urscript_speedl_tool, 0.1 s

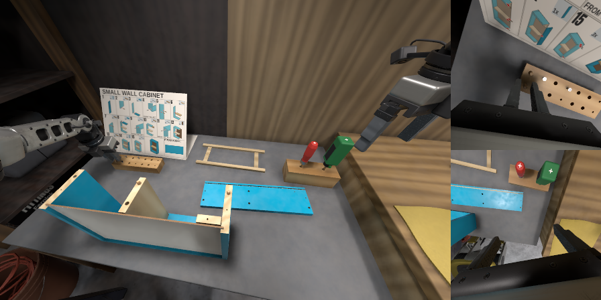R 330 199 237, 0 100 0, 97 0 26, 109. L -485 483 447, -1 98 19, 100 0 6, 20. Base. Head 0 44. Camera 540, 0 70 72, 100 0 0

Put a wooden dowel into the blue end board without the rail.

speedl(in_tool([0.000, 0.000, 0.000, 0.00, 0.00, 0.00]), a=5) # right
rq_move(2) # right
speedl(in_tool([-0.005, 0.004, -0.001, 0.00, 0.00, 0.00]), a=5) # left
rq_move(208) # left
set_base([0.000, 0.000, 0.00])
set_head([0.00, 0.00])
